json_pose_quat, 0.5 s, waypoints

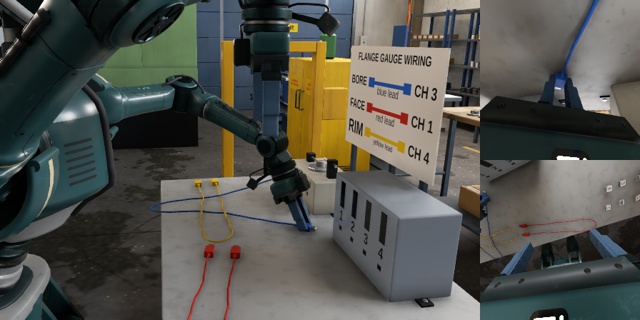R 406 -96 330, 0 0 -100, 0 -100 0, 110. L 552 248 17, 36 -22 -91, 52 86 0, 19. Base. Camera 323 -726 440, 7 96 -26, 100 -7 1
{"right": {"position": [0.406, -0.096, 0.330], "rotation": [0.000, -1.000, 0.001, 0.000], "gripper": 0.110}, "left": {"position": [0.552, 0.248, 0.017], "rotation": [0.209, 0.262, 0.940, -0.060], "gripper": 0.019}, "base": [0.000, 0.000, 0.000]}

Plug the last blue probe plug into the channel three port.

{"left": {"position": [0.546, 0.180, 0.062], "rotation": [0.215, 0.163, 0.962, -0.039], "gripper": 0.000}}
